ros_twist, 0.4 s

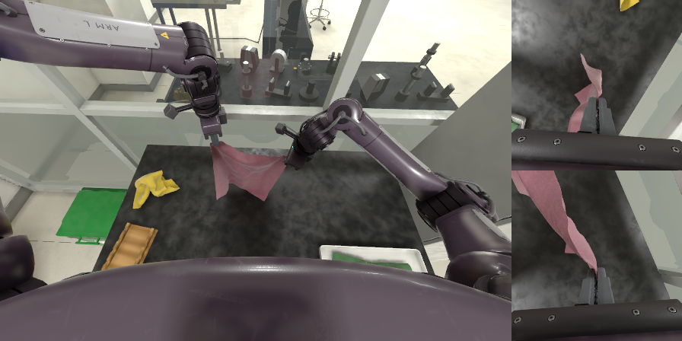R 520 -113 1061, 27 22 -94, 91 -38 17, 2. L 523 126 1158, 0 1 -100, 96 28 0, 2. Base. Head 0 58. Camera 127 -1 1622, 53 0 -85, 0 -100 0

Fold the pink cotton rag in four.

right_twist: {linear: {x: 0.008, y: -0.051, z: 0.094}, angular: {x: -0.34, y: 0.29, z: 0.43}}
right_gripper: {position: 0.000}
left_twist: {linear: {x: 0.006, y: -0.013, z: -0.028}, angular: {x: -0.02, y: 0.01, z: -0.41}}
left_gripper: {position: 0.001}
cmd_vel: {linear: {x: 0.000, y: 0.000}, angular: {z: 0.000}}
head: {pan: 0.00, tilt: 0.00}
